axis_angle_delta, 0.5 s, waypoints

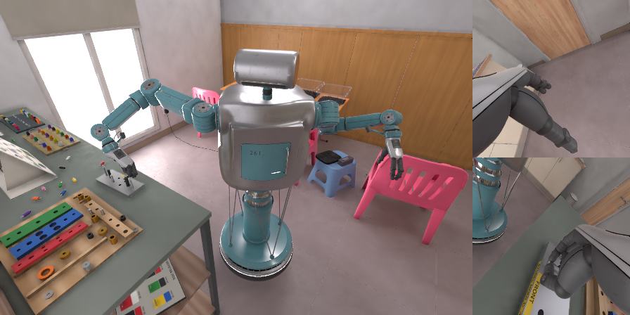R 127 -586 36, 0 0 -100, 62 79 0, 0, tips 17 35 106, 19 56 108, 6 44 65. L 145 540 51, 0 0 -100, -100 0 0, 96, tips 15 12 123, 21 -106 124, 4 -106 125. Base. Camera 951 -137 676, -83 2 -56, 3 100 -1

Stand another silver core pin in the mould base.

right position: 1.0 0.1 8.5; rotation: 0.36 0.32 -0.88 8.8; gripper: 0.0; thumb: 0.1 0.4 -0.1; index: 0.1 -0.2 -0.1; middle: 0.0 0.0 0.0
left position: 0.0 0.0 0.0
base: 0.0 0.0 0.0
